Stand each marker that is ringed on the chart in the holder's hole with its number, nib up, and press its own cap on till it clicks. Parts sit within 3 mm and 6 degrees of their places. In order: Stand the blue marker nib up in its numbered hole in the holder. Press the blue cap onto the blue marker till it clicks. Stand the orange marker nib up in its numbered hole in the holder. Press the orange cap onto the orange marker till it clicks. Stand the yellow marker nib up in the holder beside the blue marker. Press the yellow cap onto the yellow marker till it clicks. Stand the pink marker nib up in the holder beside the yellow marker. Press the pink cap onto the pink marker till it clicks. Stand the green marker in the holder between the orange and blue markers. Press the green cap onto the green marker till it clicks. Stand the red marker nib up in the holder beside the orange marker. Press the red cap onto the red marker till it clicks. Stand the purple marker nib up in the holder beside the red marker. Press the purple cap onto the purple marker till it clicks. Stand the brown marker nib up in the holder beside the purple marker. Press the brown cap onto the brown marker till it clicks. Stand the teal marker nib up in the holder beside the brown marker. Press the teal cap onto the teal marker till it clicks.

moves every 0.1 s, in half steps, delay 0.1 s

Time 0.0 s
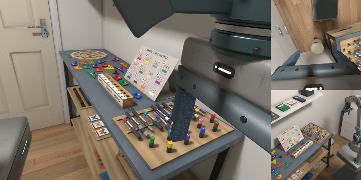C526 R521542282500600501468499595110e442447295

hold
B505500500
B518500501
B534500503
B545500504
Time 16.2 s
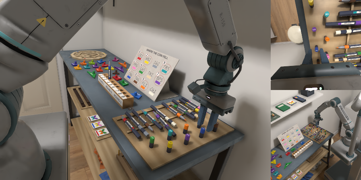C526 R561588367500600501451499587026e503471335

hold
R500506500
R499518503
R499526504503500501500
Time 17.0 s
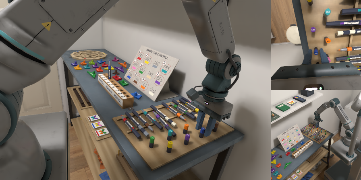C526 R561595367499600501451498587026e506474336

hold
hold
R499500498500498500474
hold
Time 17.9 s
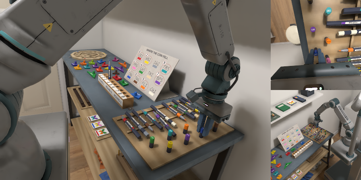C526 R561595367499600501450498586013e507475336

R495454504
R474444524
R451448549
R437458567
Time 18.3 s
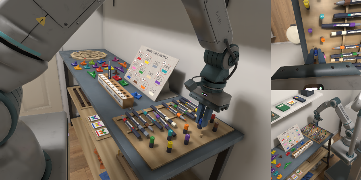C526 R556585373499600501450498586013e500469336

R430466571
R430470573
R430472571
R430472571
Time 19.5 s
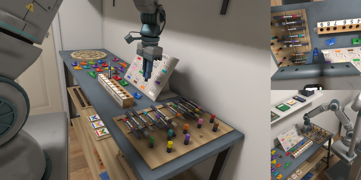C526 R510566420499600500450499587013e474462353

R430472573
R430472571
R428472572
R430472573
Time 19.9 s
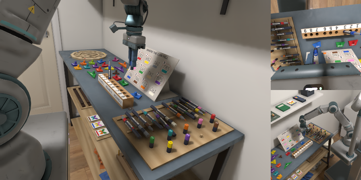C526 R495559436499600500450499587013e468464359

R430472573
R428476574
R430480571
R439494562
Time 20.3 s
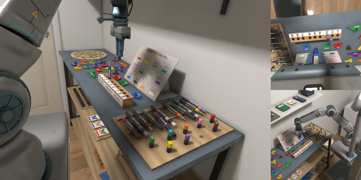C526 R479554451499600500450500587013e462470368

R452508551
R468516535
R481514519
R492508507
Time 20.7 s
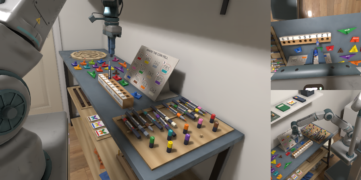C526 R471557459499600500450500587013e460475375

hold
R500500500499500498500
R500500500
hold
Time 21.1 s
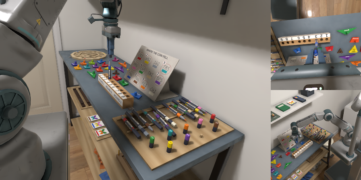C526 R471557460500600500450500587013e459476375

hold
R498504501501500502500
R494508502501500504500
R496510501
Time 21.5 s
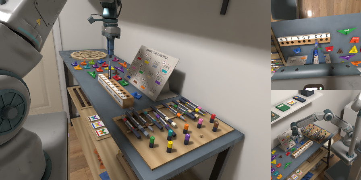C526 R470558460499600500450499587013e459476375

R499510498
R499516498
R500522500
R500528500
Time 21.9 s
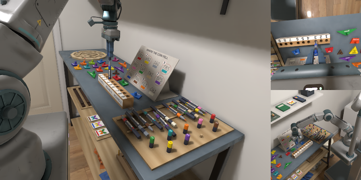C526 R470561460498600500450499587013e460477376

R500530500
R500526500
R500522500
R499518498
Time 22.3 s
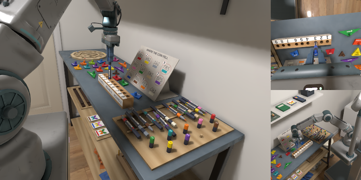C526 R470567460498600500450499587013e460479377

R499514498500498500500
R500514500
R500512500
R500498500
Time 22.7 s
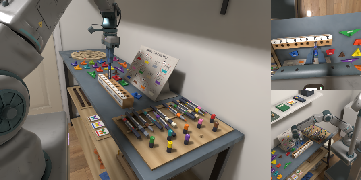C526 R470567460499600501449499586013e460479378

R500486500
R500484500
hold
hold
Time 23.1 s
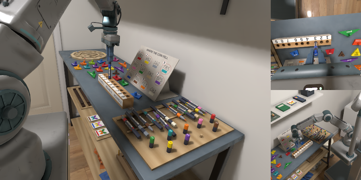C526 R470565460498600500449499586013e460478377

R500498500
hold
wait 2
R499498498
hold
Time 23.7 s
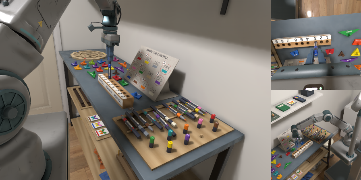C526 R470565460498600500449499586013e460478377

hold
hold
R500508500
R500514500
R500512500
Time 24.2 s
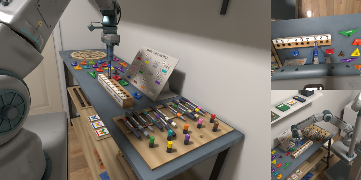C526 R470566460498600500449499586013e460478377

R500506500500500500510
R500502500500500500508
hold
hold
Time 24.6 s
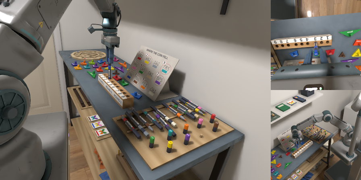C526 R470567460498600500449499586021e460479378

R501498497
R501488497
R500474500
R500460500
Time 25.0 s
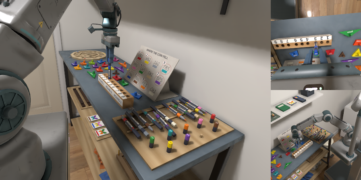C526 R470566460498600500449499586021e460478377

R500454500
R501468497
hold
R500498500
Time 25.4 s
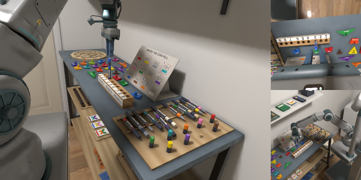C526 R470558460498600500449499586021e459476375

hold
R503500497500502500503
R516502486499506503500
R532502472498510505500
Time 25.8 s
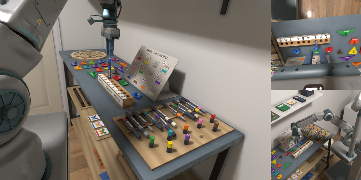C526 R471558459498600500450499587024e460476375

R547504458496520508500
R553506452496530512500
R554510449495534515500
R554512449495534515500
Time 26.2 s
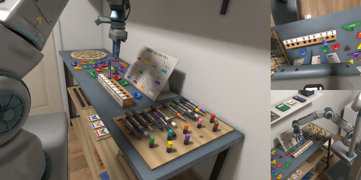C526 R481559451491600498466499594024e467472370

R554516449495534515500
R555516451497534516500
R556516453499534515500
R554518454499534515500
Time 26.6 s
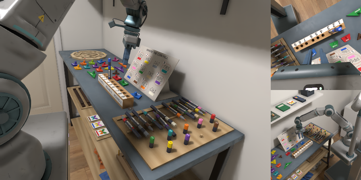C526 R493563440479598499491499600024e475471365

R552522454499534515500
R552522454501534515500
R554522454503534514500
R554522456503534516500
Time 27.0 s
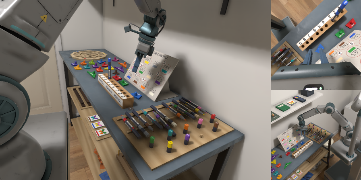C526 R504567430469595506517499598024e482470359

R554524456503534516500
R552524456505534513500
R552522456507534513500
R555522457507534514500
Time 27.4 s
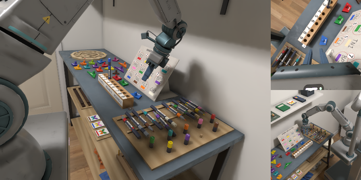C526 R516572421462591518542500591024e491471353

R558522459509534514500
R558522459508534512500
R555520457508534512500
R555520457510534511500
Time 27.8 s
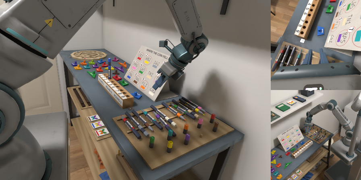C526 R528577412460585534564500577024e500473345

R558522459512534509500
R554526460512532509500
R544532470511528507500
R531536479508524506500
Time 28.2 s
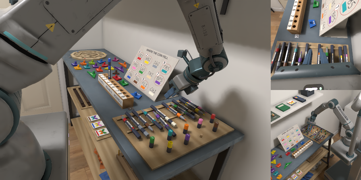C526 R540582403464579550581500559024e508477338

R517532488506514504500
R507526495503506501500
R502516499
hold
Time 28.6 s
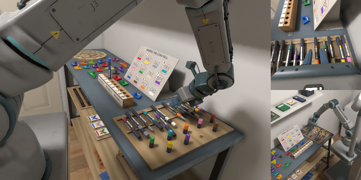C526 R543589401467576556586500551024e511480336

R500502500
R502500499
hold
hold
R500512500
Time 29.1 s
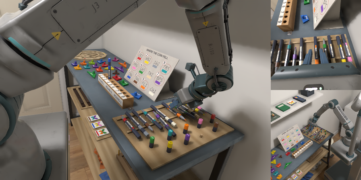C526 R544589401467576556586500551024e511480336

R500526500
R500528500
R498524501
R498516501
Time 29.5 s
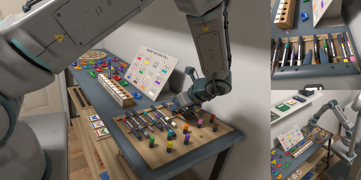C526 R544594401467576556586500551024e514483337

R500510500
R502506499
hold
R500500500
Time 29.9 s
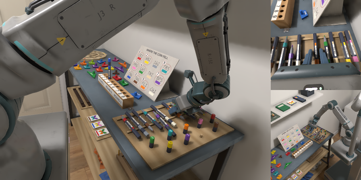C526 R544596401467576556586499551024e515484337

R500500500500500500476
hold
R500500500
hold
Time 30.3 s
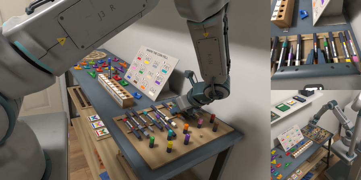C526 R544596401467576556586499551012e515484337

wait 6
R500478500
R496454501497498499500
R484444508487490492500
R467450516478482486500
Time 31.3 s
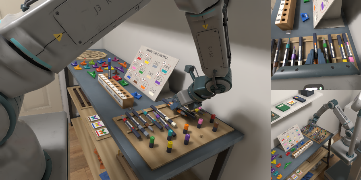C526 R542588402468579552584500554012e509479338

R457460523474480481500
R455468524474480480500
R455472524474478480500
R455476524475478477500
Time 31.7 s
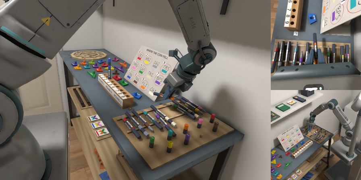C526 R533581407473591531575499566012e495471347

R454478527477480476500
R452478527477480476500
R454480527477478476500
R455480529478478474500
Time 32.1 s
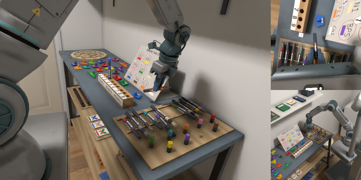C526 R523577412487599511563500578012e480466355

R455482529480480473500
R454482531482480472500
R454480531484478472500
R456480530484478472500
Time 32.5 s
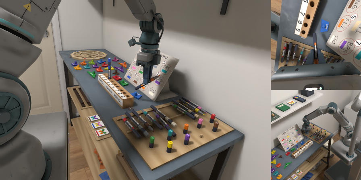C526 R513573419507600497550499587012e465465361

R456480530484480472500
R456482532486480471500
R455480535487478469500
R455480535489478468500
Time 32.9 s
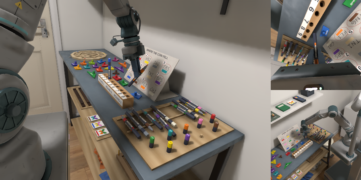C526 R503569426530595489535500594012e451466366

R455480535491478469500
R455482535491478469500
R453482536491480469500
R452484538493480467500
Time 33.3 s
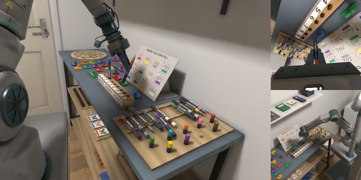C526 R493565433553584489520500598012e437468369

R454494537494478466500
R453504536497478467500
R460514531499482473500
R469522526499486479500
